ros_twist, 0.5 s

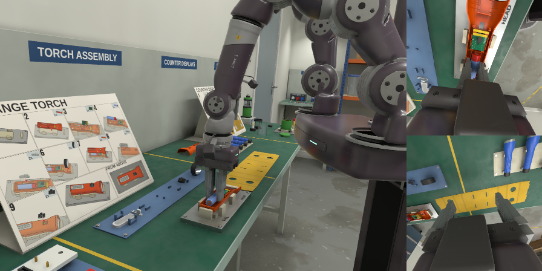R 334 -310 179, 0 -1 -100, -40 -92 1, 94. L 384 95 54, -1 0 -100, -91 41 0, 17. Base. Camera 408 771 350, 2 -98 -22, -100 -3 5

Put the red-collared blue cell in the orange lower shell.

right_twist: {linear: {x: 0.000, y: 0.001, z: 0.000}, angular: {x: 0.00, y: 0.00, z: 0.00}}
right_gripper: {position: 0.094}
left_twist: {linear: {x: 0.000, y: 0.000, z: 0.000}, angular: {x: 0.00, y: 0.00, z: 0.00}}
left_gripper: {position: 0.032}
cmd_vel: {linear: {x: 0.000, y: 0.000}, angular: {z: 0.000}}
